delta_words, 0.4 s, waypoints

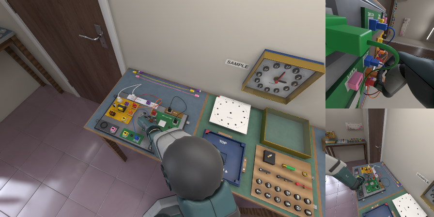R -64 703 391, 26 53 81, -92 -11 37, 0, tips 18 40 105, 20 49 106, 7 44 67. Base. Head 77 58. Camera 744, 0 85 53, 100 0 0

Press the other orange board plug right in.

R right 1 down 10 tipnear 1 tipright 1t501496501i499508500m500499503 E499500
